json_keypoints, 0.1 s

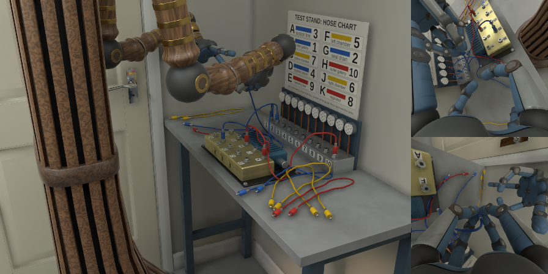R 496 161 1067, -15 79 -59, 66 52 54, 8, tips 0 -13 178, 13 0 178, 0 14 178, -14 0 178. L 463 268 1064, 17 -69 -71, -97 -25 0, 17, tips 0 19 162, 144 0 160, 0 -18 163, -146 0 158. Camera -202 -1204 1485, 35 86 -38, 92 -39 -3
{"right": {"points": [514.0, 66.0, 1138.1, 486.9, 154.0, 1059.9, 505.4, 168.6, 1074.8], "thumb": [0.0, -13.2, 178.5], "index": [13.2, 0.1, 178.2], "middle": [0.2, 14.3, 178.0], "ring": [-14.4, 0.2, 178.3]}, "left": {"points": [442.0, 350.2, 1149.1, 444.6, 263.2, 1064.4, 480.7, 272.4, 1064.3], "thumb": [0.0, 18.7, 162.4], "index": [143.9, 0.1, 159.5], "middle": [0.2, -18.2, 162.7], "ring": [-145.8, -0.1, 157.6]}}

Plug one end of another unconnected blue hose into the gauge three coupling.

{"right": {"points": [513.1, 66.8, 1144.0, 497.4, 154.7, 1063.2, 512.3, 163.9, 1072.8], "thumb": [0.0, 16.7, 156.4], "index": [-27.4, 0.5, 144.5], "middle": [0.3, -25.8, 145.1], "ring": [26.4, 0.1, 145.5]}, "left": {"points": [441.7, 350.1, 1149.2, 444.2, 263.2, 1064.5, 480.5, 272.4, 1064.4], "thumb": [0.0, 18.1, 162.4], "index": [146.4, 0.1, 157.1], "middle": [0.3, -18.4, 162.6], "ring": [-146.3, -0.1, 157.6]}}
